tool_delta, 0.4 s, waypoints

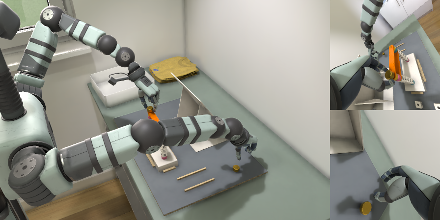R 225 816 844, 0 100 0, 76 0 65, 39, tips 12 13 105, 20 65 105, 5 65 105, -8 34 55. L -103 672 958, 0 100 0, -83 0 56, 14, tips 12 -20 104, 13 -58 105, 6 -36 57, -8 -35 51. Base. Camera 1629, -4 58 81, 100 7 0

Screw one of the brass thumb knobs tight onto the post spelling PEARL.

R500499499500500500499t500500500i500500500m500500500r500500500 L501500499500500426506t501503500i500496500m500500505r500501504 B500500500
